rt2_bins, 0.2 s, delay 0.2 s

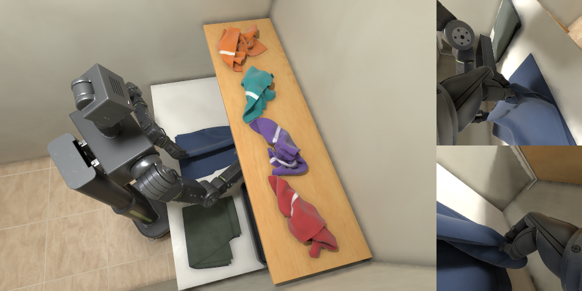R 618 -170 82, 35 33 -87, 64 60 49, 0, tips 15 25 104, 18 38 104, 3 36 104, -10 38 102, -24 40 92. L 247 -36 118, 48 6 -88, 4 99 10, 0, tips 14 -46 103, 16 -59 105, 3 -54 105, -10 -50 103, -24 -52 92. Base. Camera 71 -467 1256, 29 27 -92, 78 -62 6

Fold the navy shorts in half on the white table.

0 128 127 126 133 123 130 255 128 128 128 128 128 128 128 128 128 128 128 128 128 128 128 124 121 123 130 120 109 255 128 128 128 128 128 128 128 128 128 128 128 128 128 128 128 128 128 128
